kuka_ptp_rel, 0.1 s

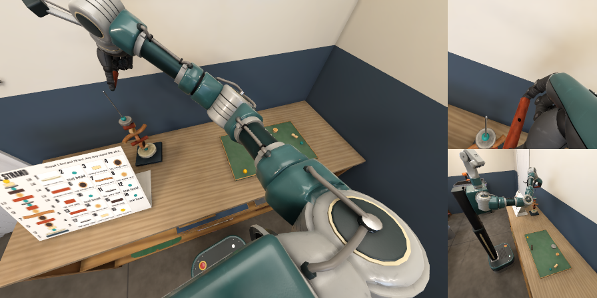R joints 78 8 -45 76 37 -91 64, 690 62 428, 8 37 -93, 98 -21 1, 53, tips 15 -1 124, 15 90 125, 6 44 66, -10 42 59, -22 40 54. Torso joints 727. Base. Head -28 55. Camera 119 -36 688, 51 -27 -82, -46 -89 0

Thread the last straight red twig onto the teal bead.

PTP_REL {A1 0.01, A2 -1.05, A3 -0.53, A4 -1.69, A5 0.17, A6 1.72, A7 -0.42}
GRIP(38.0)
